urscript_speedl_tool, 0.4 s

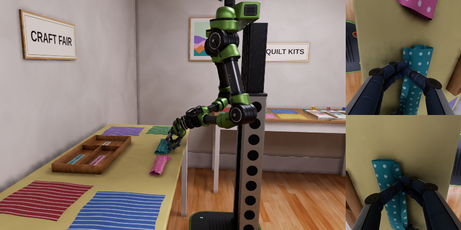R 2 498 1789, -41 91 3, 91 41 -10, 0, tips 0 -6 144, 12 3 146, -12 3 146. L -10 498 1631, -41 91 3, -91 -41 8, 0, tips 0 6 144, 12 -2 146, -12 -5 146. Base. Camera 1326, 0 18 98, 100 -1 0

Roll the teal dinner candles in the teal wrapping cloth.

speedl(in_tool([0.001, 0.011, -0.023, 0.00, 0.00, 0.00]), a=5) # right
rq_move(214) # right
set_thumb([0.000, -0.020, 0.003]) # right
set_index([0.000, 0.017, 0.001]) # right
set_middle([0.000, 0.019, 0.002]) # right
speedl(in_tool([-0.001, -0.011, -0.022, 0.00, 0.00, 0.00]), a=5) # left
rq_move(213) # left
set_thumb([0.000, 0.021, 0.003]) # left
set_index([0.000, -0.018, 0.003]) # left
set_middle([0.000, -0.020, 0.002]) # left
set_base([0.000, 0.000, 0.000])
